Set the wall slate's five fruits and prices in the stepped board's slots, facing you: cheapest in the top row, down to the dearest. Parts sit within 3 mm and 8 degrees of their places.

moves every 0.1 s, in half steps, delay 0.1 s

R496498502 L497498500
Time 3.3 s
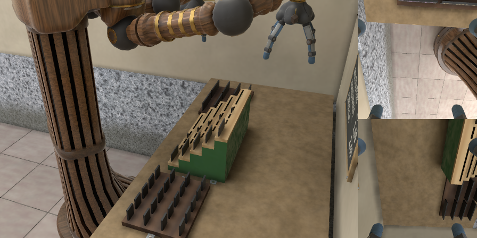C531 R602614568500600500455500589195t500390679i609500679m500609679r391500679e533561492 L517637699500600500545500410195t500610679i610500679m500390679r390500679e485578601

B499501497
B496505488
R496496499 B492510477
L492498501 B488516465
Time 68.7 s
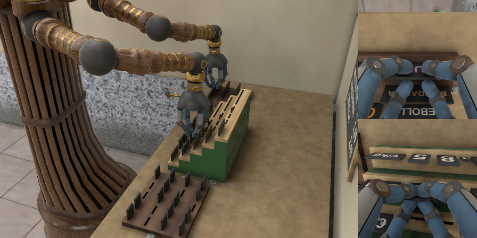C531 R511693550495598483591511539007t500486677i513499677m499513677r487501677e438591497 L547705689506600497460505592028t500524679i524500679m500476679r476500679e476605616

Rt499510494i487504492m504486492r515496491
R499496504t500503498i495503497m502495497r505497497
Rt500499500i501500500m500501500r499500500
Rt500499500m500501500
Rt500498500i502501500m500502500r498499500
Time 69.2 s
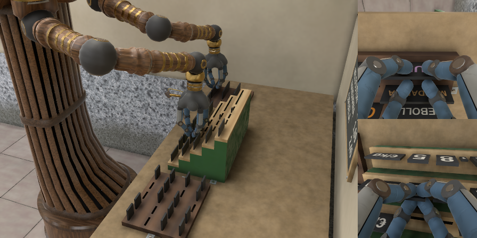C531 R511692550495598483591511539010t500484678i514498677m498514678r486501678e438591498 L547705689506600497460505592028t500524679i524500679m500476679r476500679e476605616

Rt500498500i502501500m501502500
R499496502t500494500i507502500m501507500r494499500
R499494502t500493500i509502501m502509500r492499500
R499484502t500494501m501507501r492499501
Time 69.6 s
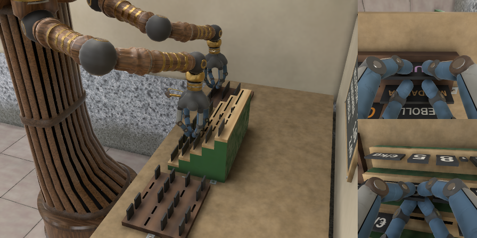C531 R511692550495598483591511539018t500480678i518499677m499518677r482501677e438591497 L547705689506600497460505592028t500524679i524500679m500476679r476500679e476605616

R497472500t500498501m501505502r495499501
R491456495
R483444486i500500501e482470487
R471438464501500498500e458460472
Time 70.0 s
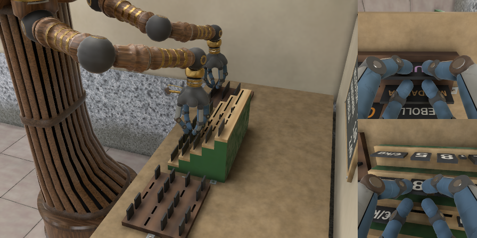C531 R510685549496598483591511539028t500477679i524500678m500524679r476500678e435586495 L548705689506600497460505592028t500524679i524500679m500476679r476500679e476605616

R461438442503500500500e438462459
R462446422508500499500e425476453
R470460410511502499500e416490450
R479480402514502496500e419508456
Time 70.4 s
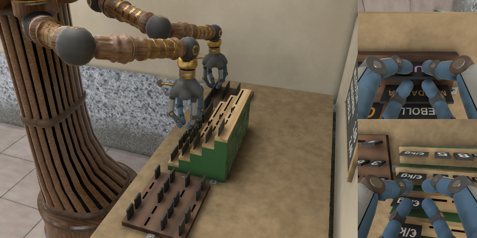C531 R502673535497599487592508539028t500477679i524500679m500524679r476500678e418579485 L547705689506600497460505592028t500524679i524500679m500476679r476500679e476605616

R490496399514500496500e427524462
R502516403513500498500e450534475
R511536409510500498500e471540485
R515556422507500498500e488548492
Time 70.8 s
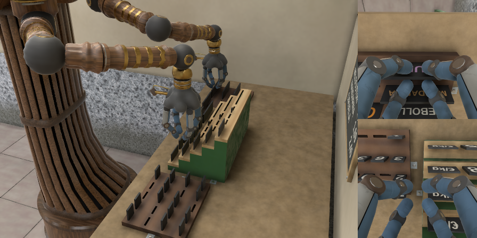C531 R501674513499600498592502540028t500477679i523500679m500524679r476500678e405585479 L547705689506600497460505592028t500524679i524500679m500476679r476500679e476605617

R514574441e503556497
R512588462e514558505 Le502500501
R508590478e519558509
R504578493e518550510 Le498508499
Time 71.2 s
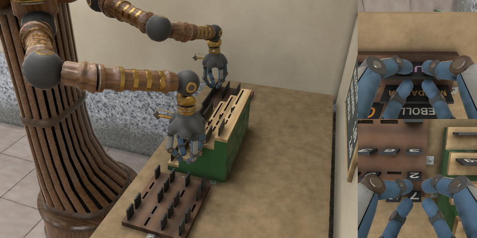C531 R504691501499600501592500540028t500477679i523500679m500524679r476500678e405597479 L547705689506600497460505592028t500524679i524500679m500476679r476500679e477605617

R502562501e516540509
R499544504e510530506
R499524504e509518505
R497512503
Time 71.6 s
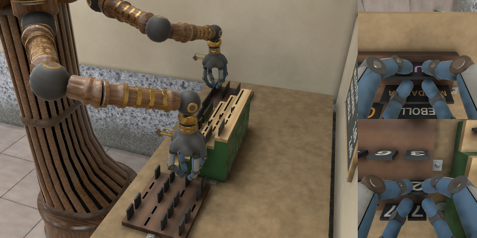C531 R505704500500600500592500540028t500477679i523500679m500524679r476500678e407602480 L547705689506600497460505592028t500524679i524500679m500476679r476500679e476606616

hold
hold
hold
R497500503t500505500i495500500m500494500r504500501
R497502503r509500501
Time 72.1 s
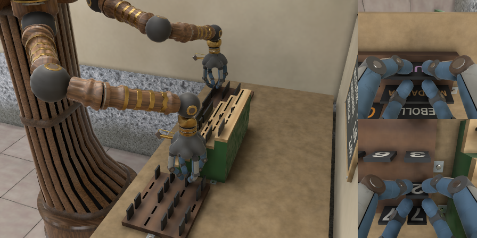C531 R504705500500600500592500540027t500477679i523500679m500524679r476500679e407603480 L547705689506600497460505592028t500524679i524500679m500476679r476500679e476606616

R499504502t500505500i495500500m500494500r504500500
R500502503t500505500i494500499m500494499r506500499
Rt500504498i494500497m500493497r506500497
Rt500512494i482500490m500482490r518500490
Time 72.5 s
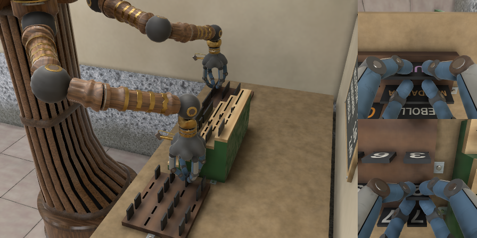C531 R505706500500600500592500540013t500484679i517500679m500517679r483500679e407604480 L547705689506600497460505592028t500524679i524500679m500476679r476500679e476606616

R499498502t500519488i472500481m500472481r529500481
Rt500519487i472501481m501472480r529499480
R497496503t500517489i476503484m502475483r526497482
R497492503t500516490i478504486m502476484r524497484
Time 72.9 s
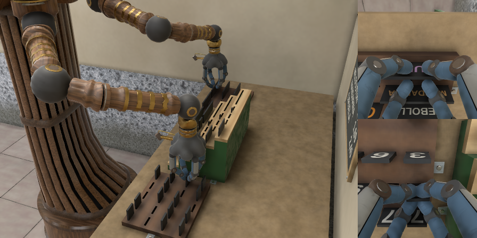C531 R505706500500600500592500540006t500487677i512498676m499513676r487502677e407604480 L547705689506600497460505592028t500524679i524500679m500476679r476500679e476606616

R499482502t500515490i479504486m502477484r524496484
R499470502
R497450503i479505486m503477485
R498434506e501468498
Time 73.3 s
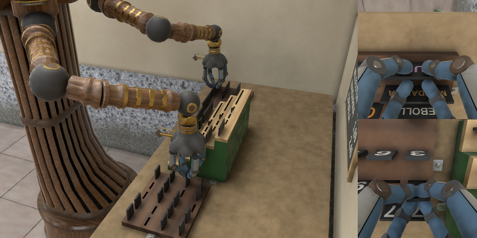C531 R504700500500600500592500540006t500487677i512498676m499513676r487502677e406601479 L547705689506600497460505592028t500524679i524500679m500476679r476500679e476606616

R493426520r524495484e501460498
R486426538e497458497
R479432561e500460500
R477434581i480506486r524494484e506466502
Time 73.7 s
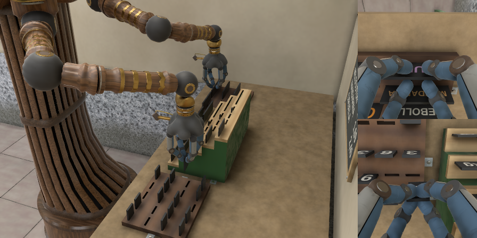C531 R502685508500600500592500540006t500487677i512498676m499513677r487502677e404591478 L547705689506600497460505592028t500524679i524500679m500476679r476500679e476606617

R483442592e517472507
R489450597e531472514
R498456602502502501500i480507487r524493484e544476520
R510458604
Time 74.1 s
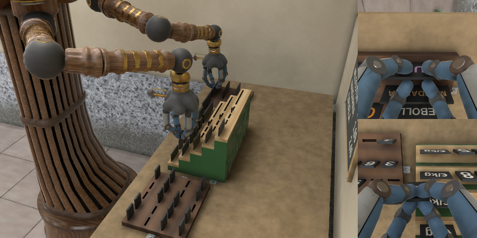C531 R500674528501600499592500539006t500487677i512498676m499513677r487502677e409583480 L547705689506600497460505592028t500524679i524500679m500476679r476500679e476606617

R521464603
R531468601500500503500m504477484r524492483e576490540
R543474596e584488550
R554482593e590500558
